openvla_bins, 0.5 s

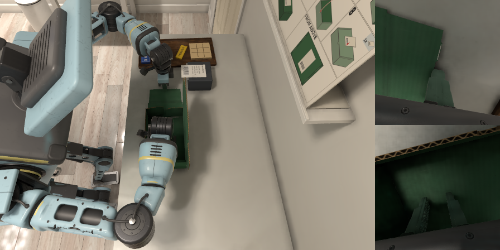R -89 109 947, -3 48 87, -6 -87 48, 30. L -110 -184 1112, -2 48 88, -7 -88 47, 0. Base. Camera 898, 3 -48 -87

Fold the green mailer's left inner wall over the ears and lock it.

128 128 128 128 128 128 70 129 121 115 74 130 125 1 128 128 128
